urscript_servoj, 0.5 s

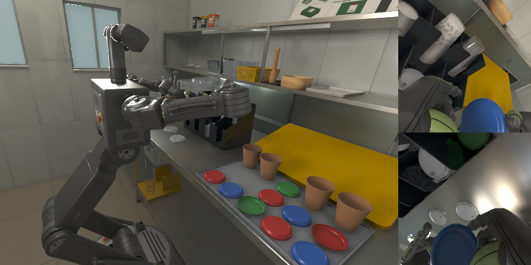R joints 110 46 -103 104 143 -52 118, 433 -8 260, -18 98 -3, 10 -2 -99, 65, tips 15 -8 124, 15 99 125, 6 45 67, -10 41 59, -22 41 54. L joints 91 62 -89 130 55 -23 135, 437 34 262, -2 -99 -16, -97 -2 26, 72, tips 15 12 123, 15 -106 124, 6 -43 74, -10 -40 66, -21 -39 60. Torso joints 390. Base. Camera -198 -904 512, 54 76 -36, 83 -55 6
servoj([1.9226, 0.8008, -1.8008, 1.8148, 2.5005, -0.9023, 2.0633]) # right
rq_move(83) # right
set_thumb([0.015, -0.008, 0.124]) # right
set_index([0.015, 0.099, 0.125]) # right
set_middle([0.006, 0.045, 0.067]) # right
set_ring([-0.010, 0.041, 0.059]) # right
set_little([-0.022, 0.041, 0.054]) # right
servoj([1.5824, 1.0825, -1.5450, 2.2685, 0.9585, -0.3954, 2.3571]) # left
rq_move(64) # left
set_thumb([0.015, 0.012, 0.123]) # left
set_index([0.015, -0.106, 0.124]) # left
set_middle([0.006, -0.043, 0.074]) # left
set_ring([-0.010, -0.040, 0.066]) # left
set_little([-0.021, -0.039, 0.060]) # left
set_torso([0.390])
set_base([0.000, 0.000, 0.0000])

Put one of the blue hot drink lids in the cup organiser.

rq_move(124) # right
set_thumb([0.015, 0.000, 0.126]) # right
set_index([0.015, 0.092, 0.127]) # right
servoj([1.4865, 0.9868, -1.4529, 2.2807, 0.7848, -0.4952, 2.5122]) # left
rq_move(65) # left
set_index([0.016, -0.106, 0.124]) # left
set_base([0.000, 0.000, -0.0001])
